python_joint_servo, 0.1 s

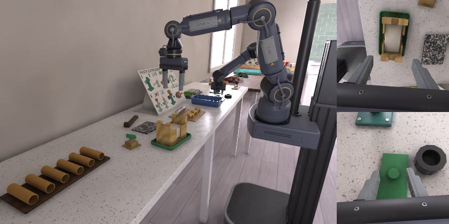R joints 45 51 41 103 71 -80 132, 478 -455 44, 12 -69 -72, -99 -17 0, 46. L joints 27 18 9 77 -23 79 68, 451 440 253, 0 1 -100, 99 -12 0, 68. Torso joints 497. Base. Camera 55 1245 432, 44 -84 -31, -89 -46 1
right.servo_j([0.791, 0.884, 0.722, 1.797, 1.236, -1.404, 2.303])
right.gripper.move(0.046)
left.servo_j([0.476, 0.315, 0.165, 1.340, -0.395, 1.384, 1.179])
left.gripper.move(0.068)
torso.move(0.497)
base.move(0.000, 0.000, 0.000)

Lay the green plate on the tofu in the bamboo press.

right.servo_j([0.810, 0.920, 0.711, 1.779, 1.194, -1.388, 2.308])
left.servo_j([0.476, 0.314, 0.165, 1.340, -0.395, 1.385, 1.179])
